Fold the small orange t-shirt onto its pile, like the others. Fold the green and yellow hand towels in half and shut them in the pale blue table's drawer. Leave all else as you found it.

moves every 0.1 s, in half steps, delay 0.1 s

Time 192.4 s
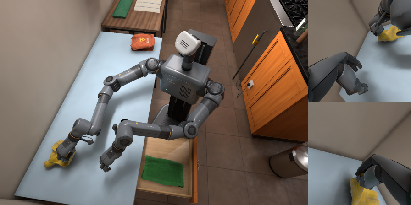C557 R387731308480596481431472433000t517548619i525560624m506561623r487556621e435709422 L448724302500600500576500565051t517487624i527419625m506419625r484419621e551706337

R501446528498496501500e485474532
R501446528499496503500r500499500
R499444529497496503500
R501448528
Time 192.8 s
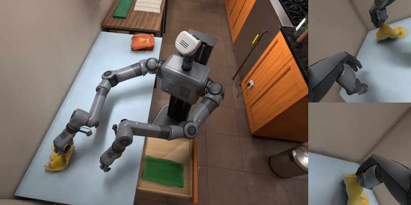C557 R387719315479595479433470432000t517548619i525560624m506560624r487556621e432704429 L448724302500600500576500565051t517487624i527419625m506419625r484419621e551706337

R499446530498496501500
R499444530499496503500
R499446529497496503500
R501446528
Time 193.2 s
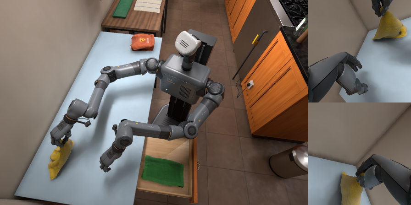C557 R386707321478595476435468431000t517548619i525560624m506560624r487555621e430700435 L448724302500600500576500565051t517487624i527419625m506419625r484419621e551706337

R501446528498496501500
R505444528497496503500
R511446528495494504500
R514446529495494504500
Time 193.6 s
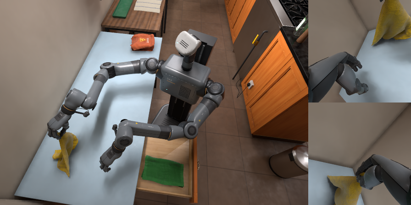C557 R387695327476593473438464430000t517548619i525560624m506560624r487555621e429696440 L448724302500600500576500565051t517487624i527419625m506419625r484419621e551706337

R511444528497494503500e498476527
R511446528496494502500e499476524
R513446527494494502500e500480526
R513446527495496504500e501476523
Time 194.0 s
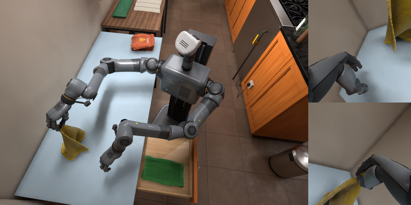C557 R390683333476592469442461428000t517548619i525560624m506560624r487555621e429691446 L448724302500600500576500565051t517487624i527419625m506419625r484419621e551706337

R511446528497496503500e502480525
R514446529497494503500
R514446529494494502500
R511446528494494502500
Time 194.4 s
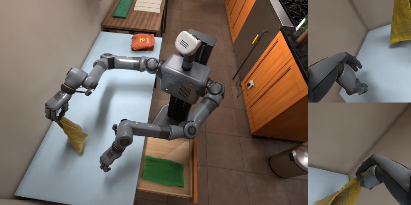C557 R392672339474590465447457427000t517548619i525560624m506560624r487555621e429687451 L448724302500600500576500565051t517487624i527419625m506419625r484419621e551706337

R511446528497494503500
R513444527497494503500
R513444527495494504500
R511446528495494504500
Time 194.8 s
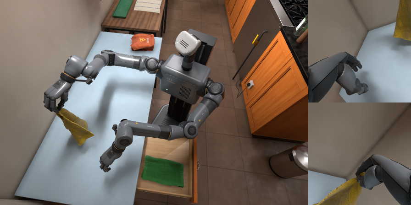C557 R395660345474588461451453427000t518548619i525560624m506560624r487555621e430683454 L448724302500600500576500565051t517487624i527419625m506419625r484419621e551706337

R511450526494494502500
R509470516
R502490506
hold
